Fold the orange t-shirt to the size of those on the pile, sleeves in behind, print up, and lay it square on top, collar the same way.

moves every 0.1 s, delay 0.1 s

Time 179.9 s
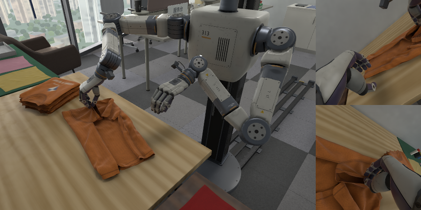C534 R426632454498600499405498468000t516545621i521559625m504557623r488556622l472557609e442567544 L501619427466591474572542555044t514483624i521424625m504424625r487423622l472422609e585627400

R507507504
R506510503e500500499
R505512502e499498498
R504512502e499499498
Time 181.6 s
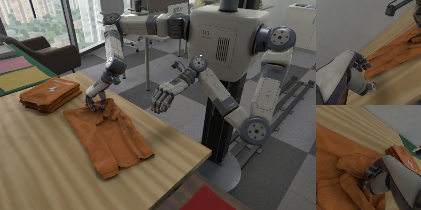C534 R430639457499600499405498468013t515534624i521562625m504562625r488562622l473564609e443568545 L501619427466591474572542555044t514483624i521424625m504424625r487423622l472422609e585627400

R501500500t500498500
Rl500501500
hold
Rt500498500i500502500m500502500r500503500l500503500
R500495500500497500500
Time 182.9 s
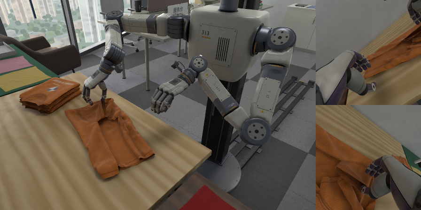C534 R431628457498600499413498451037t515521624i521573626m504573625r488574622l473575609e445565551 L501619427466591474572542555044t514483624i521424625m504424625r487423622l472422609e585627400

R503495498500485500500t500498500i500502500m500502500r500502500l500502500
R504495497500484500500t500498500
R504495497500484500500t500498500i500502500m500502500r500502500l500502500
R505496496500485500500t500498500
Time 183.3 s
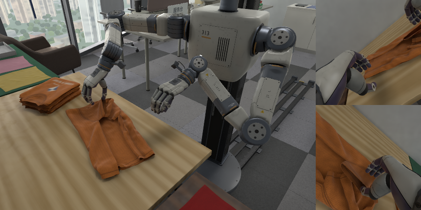C534 R432626455499600499425498434041t515519624i521575626m504575625r488576622l473577610e446564554 L501619427466591474572542555044t514483624i521424625m504424625r487423622l472422609e585627400

R506496496499485500500t500498500i500502500m500502500r500502500l500502500
R506496495499485500500t500498500
R506497496500485500500t500497500i500502500m500502500r500502500l500502500
R507498495500484500500t500498500
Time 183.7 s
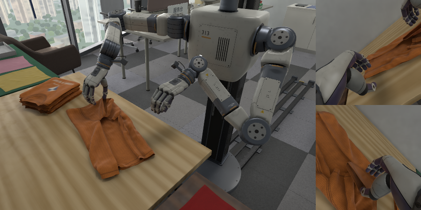C534 R435624454498600498440498420045t515517624i521577626m504577626r488578622l473579610e447564557 L501619427466591474572542555044t514483624i521424625m504424625r487423622l472422609e585627400

R508498495500484500500t500497500i500502500m500502500r500502500l500502500
R508498494500485500500t500498500
R509498494500485499500t500498500i500502500m500502500r500502500l500502500
R509499493500485499500
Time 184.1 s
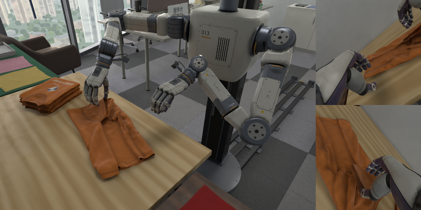C534 R438623452499600498458498409050t515514624i521579626m504579626r488579622l473581610e447564557 L501619427466591474572542555044t514483624i521424625m504424625r487423622l472422609e585627400

R509500494500485500500
R506500496500490500500
hold
hold
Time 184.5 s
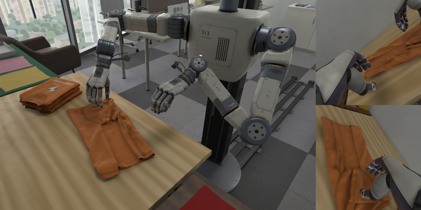C534 R440623450499600498473498404051t515514624i521580626m504580626r488581622l472583610e447564556 L501619427466591474572542555044t514483624i521424625m504424625r487423622l472422609e585627400

hold
R500500500500508500500t500499500
R500501501500515500500r500501500l500501500
R500501501500519500500
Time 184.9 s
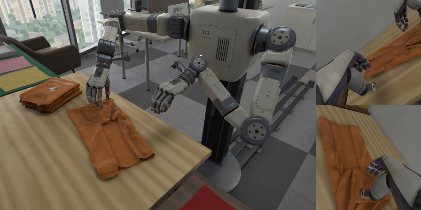C534 R441623450500600498468498405052t515514624i521580626m504580626r488581622l472583610e447564556 L501619427466591474572542555044t514483624i521424625m504424625r487423622l472422609e585627400

R500501501500520500500i500501500m500501500
R500502501500520500500e496498492
R500502501500520500500t500499500
R500502501500520500500
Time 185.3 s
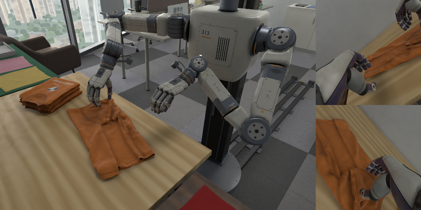C534 R441623450499600498447498415053t515513624i521581626m504581626r488581622l472584610e446564554 L501619427466591474572542555044t514483624i521424625m504424625r487423622l472422609e585626400

R500503500500520500500r500501500
R500503500500519500500
R500504501500519500500i500501500m500501500l500501500
R501504501500519500500
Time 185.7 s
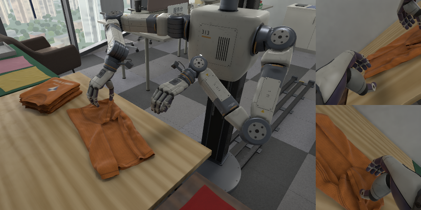C534 R440625450499600498424498435054t514512624i521581626m504581626r488582622l472584610e444564550 L501619427466591474572542555044t514483624i521424625m504424625r487423622l472422609e585626400

R500504500501520501500t501499500e493499480 Le499500500
R500504500501520501500
R500504500501519500500r500501500
R500505500500519500500t500499500
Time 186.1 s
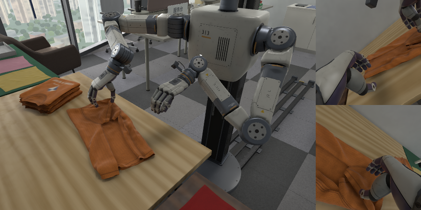C534 R440626451498600499410498457055t515512624i521582626m504582626r488582622l472585610e442565543 L501619427466591474572542555044t514483624i521424625m504424625r487423622l472422609e585626400

R500505500500519500500i500501500
R500506500500520500500
R500506500500520500500m500501500l500501500
R500506500500520500500e497503477
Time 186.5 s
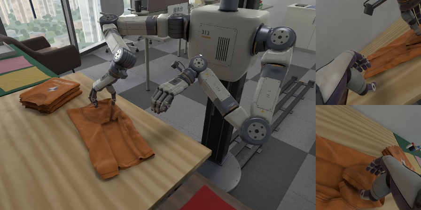C534 R440628451498600499402498482056t515511624i521582626m504582626r488583622l472585610e440566535 L501619427466591474572542555044t514483624i521424625m504424625r487423622l472422609e585626400

R500506500501518500500e497501479
R500507500501514500500
R500510500500509500500
R500513500500506500500
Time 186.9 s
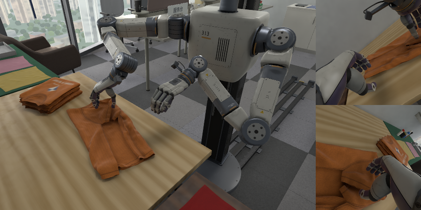C534 R440631451498600500400498504057t515511624i521582626m504583625r488583622l472586610e439567527 L501619427466591474572542555044t514483624i521424625m504424625r487423622l472422609e584627400

R500515501500505500500
R500515500500505500500
R500514500500505500500
R500511500500505500500
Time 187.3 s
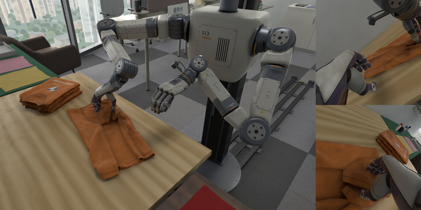C534 R440636451498600500401498511057t515511624i521582626m504583625r488583622l472586610e439570524 L501619427466591474572542555044t514483624i521424625m504424625r487423622l472422609e584627400

R500508500500504500500
R500504500500503500500
hold
hold
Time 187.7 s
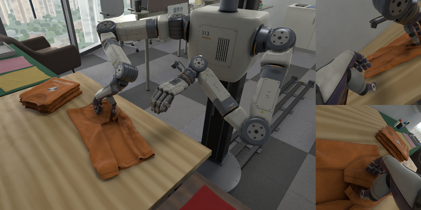C534 R440639451498600500401498517057t515511624i521582626m504583625r488583622l472586610e439572522 L501619427466591474572542555044t514483624i521424625m504424625r487423622l472422609e584627400

Rt500501500r500497500l500496500
Rt500507500i500497500m500498500r500494500l500494500
Rt501514499i499494499m501496499r500495500
Rt501518498i499491499m501494499r500496500l500497500
Rt501516497i500491499m500493499r500496500l500496500
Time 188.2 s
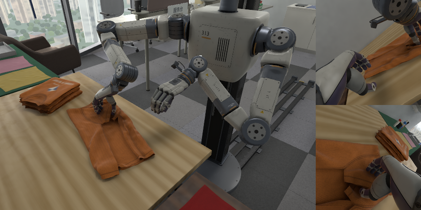C534 R440639451498600500401498517048t515517624i521580626m504581625r488578622l472580610e439572522 L501619427466591474572542555044t514483624i521424625m504424625r487423622l472422609e584627400

R500501500t500508499m500494500r500494500l500494500
Rt500501500r500494500l500494500
Rt499496501i500499500r500497500l500498500
Rt499491501i500503500m500501500r500502500l500502500
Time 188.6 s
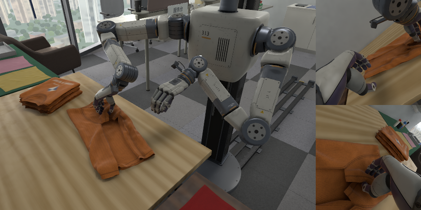C534 R440639451498600500401498517027t516531622i521571625m504574625r488572622l472574610e439572522 L501619427466591474572542555044t514483624i521424625m504424625r487423622l472422609e584627400

Rt499489502i500505501m500502501r500505500l500505500
Rt499490502
Rt500494501
hold
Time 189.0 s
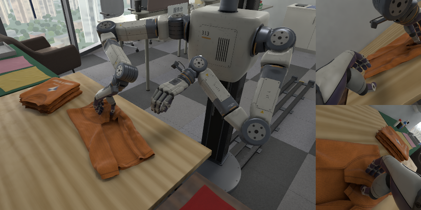C534 R440639451498600500401498517040t515520624i521575625m504575625r488575622l472578610e439572522 L501619427466591474572542555044t514483624i521424625m504424625r487423622l472422609e584627400

hold
Rt500503500i500499500m500499500r500495500l500496500
Rt500508499i500496499m500498499r500493500l500493500
Rt501512498i500494499m500497499
Rt501512498i500494499m500496499
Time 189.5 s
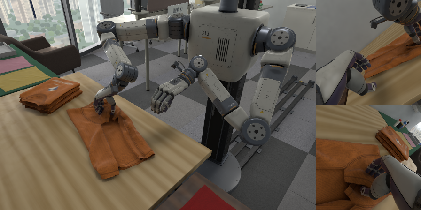C534 R440639451498600500401498517039t515520625i521574625m504575625r488572622l472575610e439572522 L501619427466591474572542555044t514483624i521424625m504424625r487423622l472422609e584627400

Rt501509498i500495499r500498500l500498500
Rt500509498i500494499m500496499r500498500l500497500
Rt500508498i500494499m500496499r500497500l500497500
Rt500508498i500495499m500496499r500497500l500497500
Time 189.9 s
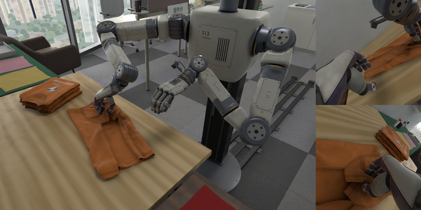C534 R440639451498600500401498517022t516532622i521568624m504571625r488569622l472571610e439572522 L501619427466591474572542555044t514483624i521424625m504424625r487423622l472422609e584627400

Ri500496500m500496500r500497500l500497500
Rt500504499i500496500m500496500r500497500l500497500
Rt500503500r500497500l500497500
Rt500504499i500496499m500497500r500497500l500497500
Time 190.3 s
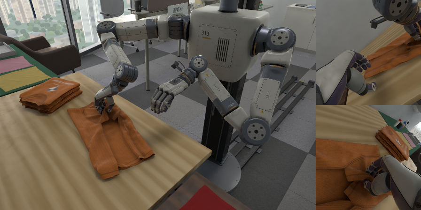C534 R440639451498600500401498517008t516541620i521562624m504565624r488565622l472567610e439572522 L501619427466591474572542555044t514483624i521424625m504424625r487423622l472422609e584627400

Rt500504499m500497500r500497500l500497500
Rt500504499i499496499m500497500r500497500l500497500
hold
Rt500504499m500498499r500498500l500498500
Ri500495499m500498500r500498500
Rt501505499
Rm500498500l500499500
Rt501506498m500497499r500499500l500498500
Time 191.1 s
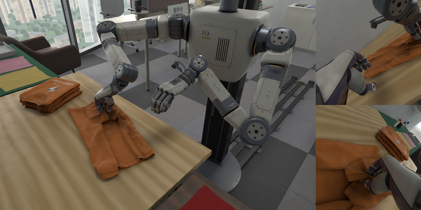C534 R440639451498600500401498517002t516543621i521560624m504561624r488559622l472561610e439572522 L501619427466591474572542555044t514483624i521424625m504424625r487423622l472422609e584627400

Ri500494498r500498500
Rt500506498m500497499
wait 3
R497500499i500493498m500497499l500499500
R493500498
R490499497500501500500
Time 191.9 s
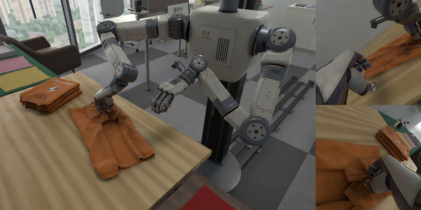C534 R440639451498600500401498517002t516543621i521560624m504560624r488557622l472559610e439572522 L501619427466591474572542555044t514483624i521424625m504424625r487423622l472422609e584627400

R490499498t500507497i499493498r500499500
R490499498500501500500
R491500498m500497499
R490500498500501500500
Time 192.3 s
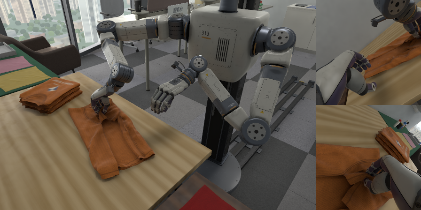C534 R436639450498600500402498518002t516543621i521559625m504560624r488556622l472558610e439572523 L501619427466591474572542555044t514483624i521424625m504424625r487423622l472422609e584627400

R491500498500501500500
R491499498500501500500
R491499497
R490499497500501500500
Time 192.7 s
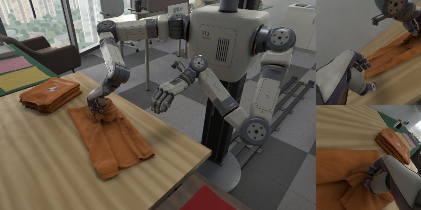C534 R433639449498600500402498519002t516543621i521559625m504559624r488556622l472558610e439572523 L501619427466591474572542555044t514483624i521424625m504424625r487423622l472422609e584627400

R491500498
R494500499
hold
hold
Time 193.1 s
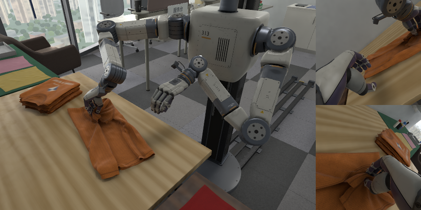C534 R430639448499600500402499520002t516543621i521559625m504559624r488556622l472558610e439571522 L501619427466591474572542555044t514483624i521424625m504424625r487423622l472422609e584627400

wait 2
R496500499500501500500e500497497
R493500498e500497498
R491499498500501500500e500498498
R492500498500501500500e500500498
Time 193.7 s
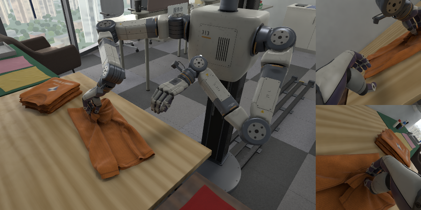C534 R428639448499600500402498521002t516543621i521559625m504559624r488556622l472558610e439571522 L501619427466591474572542555044t514483624i521424625m504424625r487423622l472422609e585626400

R491499498e500499497
R491499498500502500500
R491499498
R491499498
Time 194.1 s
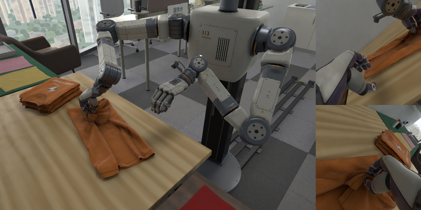C534 R425638447499600500403499523002t516543621i521559625m504559624r488556622l472558610e438570521 L501619427466591474572542555044t514483624i521424625m504424625r487423622l472422609e585627400

hold
R497500499
hold
hold
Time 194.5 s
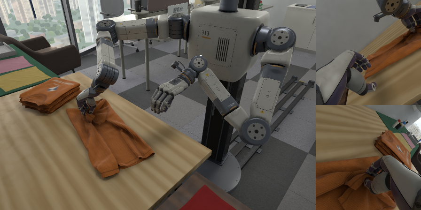C534 R423638447499600500403499523002t516543621i521559625m504559624r488556622l472558610e438570521 L501619427466591474572542555044t514483624i521424625m504424625r487423622l472422609e585627400

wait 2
R501500500
Rt501507498
R502501500t500505499i500495499
Rt500504499m500498500
R502501500t500501500i500497499m500499500r500501500l500501500
Rt500492502i500502500m500503501r500506500l500506500
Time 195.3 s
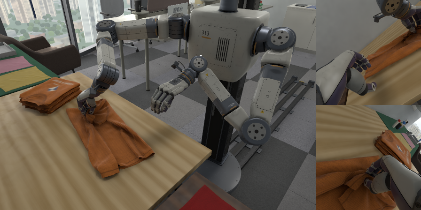C534 R423638447499600500403499523002t516542622i521559625m504559624r488556622l472558610e438570521 L501619427466591474572542555044t514483624i521424625m504424625r487423622l472422609e584627400

R501500500t499487502i500506500m500506500r500509500l500509500
R501500500t499487502r500508500
Rt499489501i500507500m500506500r500507500l500507500
R502499500i500505500m500505500r500505500l500505500
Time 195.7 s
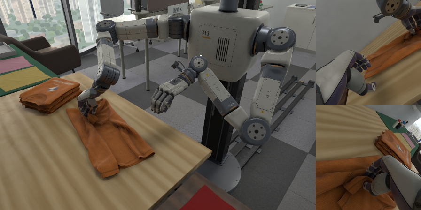C534 R423639447499600500403499523014t515534624i521562625m504563625r488563622l472565610e439571521 L501619427466591474572542555044t514483624i521424625m504424625r487423622l472422609e585627400

R502497500500499500500
R501494499500498500500t500498500i500502500r500503500l500502500
R501489500500497500500
R501485500500496500500t501498500i500502500m500501500r500502500l500502500
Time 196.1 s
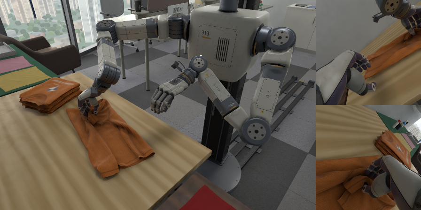C534 R424638447499600500402498522028t514525624i521568625m504569625r488569622l472571610e438570521 L501619427466591474572542555044t514483624i521424625m504424625r487423622l472422609e585627400

R501483500500496500500
R501481499500496500500t500498500m500502500r500501500
R501482499500496500500
R501484500500495500500t500498500i500502500m500502500r500502500l500502500
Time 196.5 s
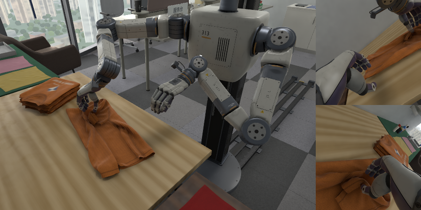C534 R424632446498600500402498517031t515524624i521570625m504570625r488571622l472573610e438568523 L501619427466591474572542555044t514483624i521424625m504424625r487423622l472422609e585627400

R501487500500491500500
R502488499500487500500t500498500i500502500m500502500r500502500l500502500
R502489499500484500500
R502490499500483500500t500498500i500502500m500502500r500502500l500502500e501492517
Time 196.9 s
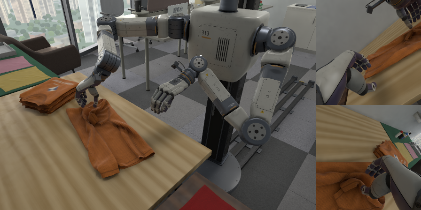C534 R425626446498600500400498506035t515522624i521572625m504572625r488573622l472575610e439566527 L501619427466591474572542555044t514483624i521424625m504424625r487423622l472422609e585627400

R502490499500483499500r500501500
R502491499500483499500t500498500i500502500m500502500r500502500l500502500
R503491499500483499500
R503492499500483500500t500498500i500502500m500502500r500502500l500502500
